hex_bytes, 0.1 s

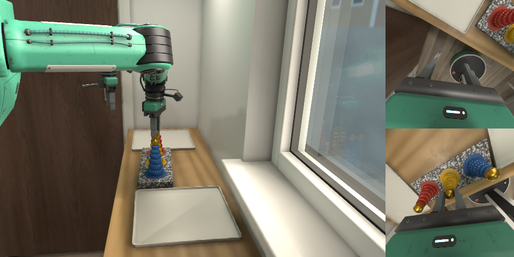R -129 367 1109, -1 100 1, -22 1 -98, 24. L -338 314 1299, 0 100 0, 42 0 -91, 70. Base. Camera 516, 1 30 95, 100 -2 0

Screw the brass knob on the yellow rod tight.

7FC8028007F680480ADD48008008008008008005DC800800800
